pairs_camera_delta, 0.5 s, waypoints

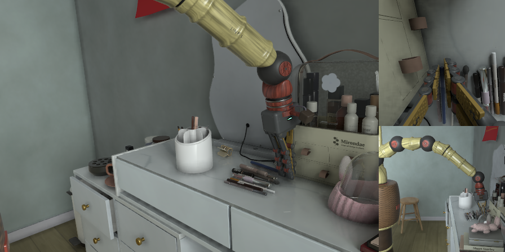R 265 117 843, 22 92 31, -80 36 -48, 9. Camera 1108, -7 -97 -22

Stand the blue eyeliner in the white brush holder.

position x=-59 y=-149 z=-7 rotation rx=-13.0 ry=-8.5 rz=-29.4 grip=-9
